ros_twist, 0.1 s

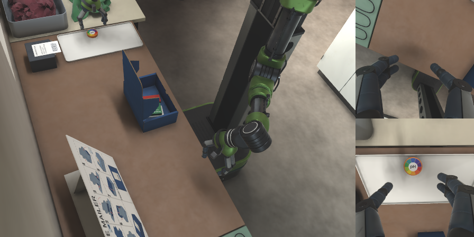R 550 -470 89, -3 0 -100, -100 -8 2, 93, tips 0 -56 145, 12 54 147, -12 55 147. L 396 449 176, 17 6 -98, 35 -94 0, 66, tips 0 42 146, 12 -41 147, -12 -41 147. Base. Camera 885 843 1223, -35 -47 -81, -90 42 14

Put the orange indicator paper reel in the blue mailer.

right_twist: {linear: {x: 0.004, y: -0.005, z: -0.060}, angular: {x: 0.00, y: 0.00, z: 0.00}}
right_gripper: {position: 0.093}
right_thumb: {thumb_x: 0.000, thumb_y: 0.000, thumb_z: 0.000}
right_index: {index_x: 0.000, index_y: 0.000, index_z: 0.000}
right_middle: {middle_x: 0.000, middle_y: 0.000, middle_z: 0.000}
left_twist: {linear: {x: 0.000, y: 0.000, z: 0.000}, angular: {x: 0.00, y: 0.00, z: 0.00}}
left_gripper: {position: 0.066}
left_thumb: {thumb_x: 0.000, thumb_y: 0.000, thumb_z: 0.000}
left_index: {index_x: 0.000, index_y: 0.000, index_z: 0.000}
left_middle: {middle_x: 0.000, middle_y: 0.000, middle_z: 0.000}
cmd_vel: {linear: {x: 0.000, y: 0.000}, angular: {z: 0.00}}
